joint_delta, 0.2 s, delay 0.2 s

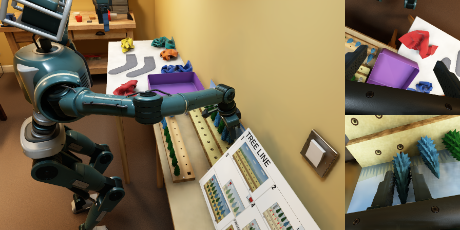R joints 104 46 -115 59 -83 66 -154, 633 -433 119, 30 -10 -95, 26 97 -2, 28. L joints 155 31 -99 99 149 -106 72, 269 103 446, 0 0 -100, 0 100 0, 110. Torso joints 331. Base. Camera 86 -974 758, 35 71 -61, 90 -42 3

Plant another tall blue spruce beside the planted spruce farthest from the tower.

R479501499501495479505497 B500500500
